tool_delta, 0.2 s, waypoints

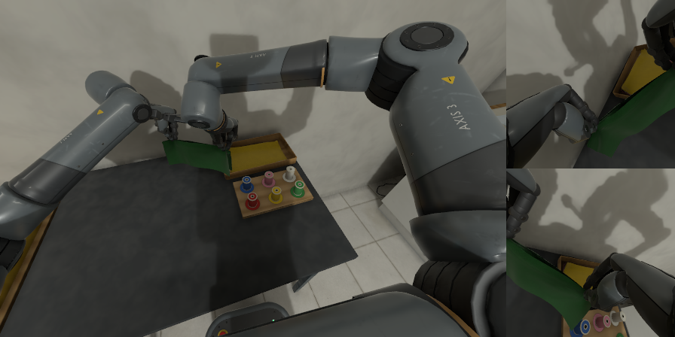R -91 386 441, 0 100 0, 27 0 96, 0, tips 17 42 122, 24 55 125, 6 52 123, -14 43 57. L -267 383 489, 0 100 -1, -26 -1 -97, 0, tips 17 -41 122, 24 -48 124, 6 -43 122, -14 -43 56. Base. Head -12 48. Camera 553, 0 74 67, 100 0 0

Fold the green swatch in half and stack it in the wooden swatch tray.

R455529499500500486500t503525488i499484493m500489494r500500500 L552495499500499486500t504474487i499516492m500510493r500501501 B500500499 E500500
